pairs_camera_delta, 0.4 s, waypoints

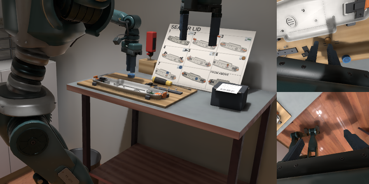R 163 -149 821, -4 95 30, 51 28 -81, 110. L -35 -103 1336, -4 95 29, -50 -28 82, 25. Base. Camera 384, 4 -95 -30

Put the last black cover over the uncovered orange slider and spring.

R: position x=+0 y=+0 z=+0 | L: position x=+66 y=+12 z=+2 rotation rx=+1.4 ry=-26.9 rz=-8.5 | base forward=+0 left=+0 turn_left=+0.0
